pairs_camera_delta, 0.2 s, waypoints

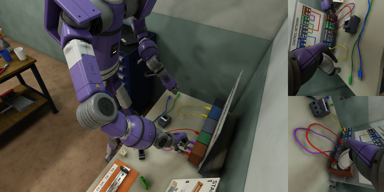R 192 260 866, 48 79 38, 53 -60 60, 7, tips 15 31 124, 15 62 125, 6 43 74, -10 40 66. L 186 -29 1117, 50 43 75, -41 -64 65, 10, tips 15 -29 124, 15 -64 125, 7 -44 75, -10 -40 66. Base. Camera 1526, 2 -71 -70

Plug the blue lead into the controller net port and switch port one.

R: position x=-20 y=-19 z=-8 rotation rx=+0.0 ry=+0.2 rz=+0.1 grip=+1 thumb thumb_x=+0 thumb_y=+0 thumb_z=+0 index index_x=+0 index_y=+1 index_z=+0 middle middle_x=+0 middle_y=+0 middle_z=+0 ring ring_x=+0 ring_y=+0 ring_z=-1 | L: position x=-3 y=+3 z=+15 rotation rx=+0.6 ry=-6.4 rz=-6.5 grip=-1 thumb thumb_x=+0 thumb_y=+0 thumb_z=+0 index index_x=+0 index_y=+0 index_z=+0 middle middle_x=+0 middle_y=+0 middle_z=+0 ring ring_x=+0 ring_y=+0 ring_z=+0 | base forward=+0 left=+0 turn_left=+0.0
